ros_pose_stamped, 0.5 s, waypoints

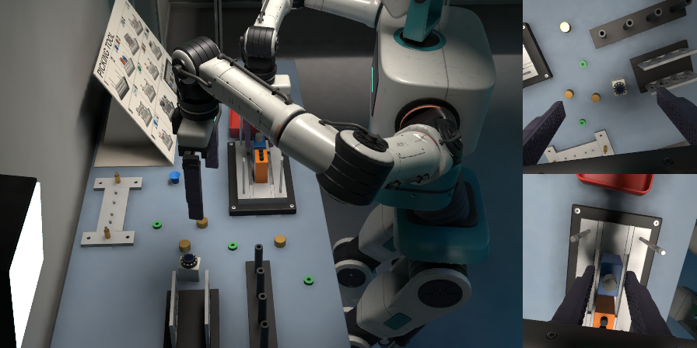R 385 -9 89, 0 0 -100, -98 -20 0, 42. L 441 319 230, 0 0 -100, 0 100 0, 128. Base. Camera 236 1133 981, 9 -75 -65, -99 -14 2
right_pose: {position: {x: 0.3852, y: -0.0093, z: 0.0892}, orientation: {x: 0.774, y: -0.633, z: 0.000, w: 0.000}}
right_gripper: {position: 0.0423}
left_pose: {position: {x: 0.4406, y: 0.3192, z: 0.2303}, orientation: {x: -0.001, y: 1.000, z: 0.000, w: 0.000}}
left_gripper: {position: 0.1280}
base: {forward: 0.0000, left: 0.0000, turn_left: 0.000}

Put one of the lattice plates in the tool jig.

right_pose: {position: {x: 0.3870, y: -0.0367, z: 0.1732}, orientation: {x: 0.774, y: -0.633, z: 0.000, w: 0.000}}
left_pose: {position: {x: 0.4550, y: 0.3764, z: 0.1954}, orientation: {x: 0.254, y: 0.967, z: -0.001, w: -0.001}}
left_gripper: {position: 0.0582}
base: {forward: -0.0002, left: 0.0000, turn_left: 0.000}
